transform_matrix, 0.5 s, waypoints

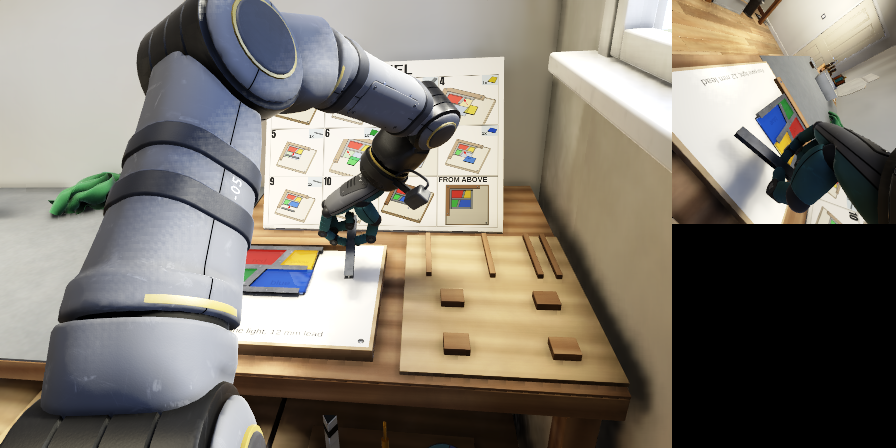R 554 -28 926, 20 -2 -98, 1 100 -1, 3, tips 15 27 90, 16 47 91, 5 37 54. Base. Camera -72 -123 1269, 88 16 -44, 14 -99 -7
matrix: -0.980 0.006 0.198 0.554 0.003 1.000 -0.015 -0.028 -0.198 -0.014 -0.980 0.926; gripper: 0.003; thumb: 0.015 0.027 0.090; index: 0.016 0.047 0.091; middle: 0.005 0.037 0.054
base: 0.000 0.000 0.000

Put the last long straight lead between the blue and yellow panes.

matrix: -1.000 0.006 -0.003 0.554 0.006 1.000 -0.002 -0.009 0.003 -0.002 -1.000 0.889; gripper: 0.000; thumb: 0.015 0.030 0.089; index: 0.016 0.043 0.089
